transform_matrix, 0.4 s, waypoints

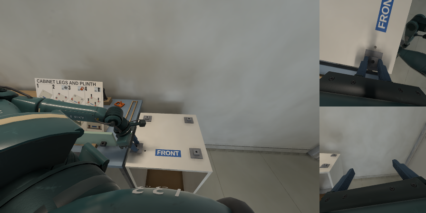R 245 -426 982, 96 24 -12, 26 -89 38, 110. L 278 302 763, 14 -22 -97, -86 -50 -1, 27. Base. Head 33 39. Camera 101 47 1247, 65 42 -63, 54 -84 0
right matrix: 0.014 0.264 0.964 0.245 0.393 -0.888 0.237 -0.426 0.919 0.376 -0.117 0.982; gripper: 0.110
left matrix: 0.485 -0.864 0.135 0.278 -0.836 -0.503 -0.219 0.302 0.258 -0.007 -0.966 0.763; gripper: 0.027
base: 0.000 0.000 0.000
head: 0.576 0.682

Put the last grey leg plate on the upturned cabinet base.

right matrix: 0.014 0.264 0.964 0.245 0.393 -0.888 0.237 -0.426 0.919 0.376 -0.116 0.982
left matrix: 0.479 -0.868 0.131 0.280 -0.839 -0.497 -0.221 0.299 0.257 -0.005 -0.966 0.762; gripper: 0.000
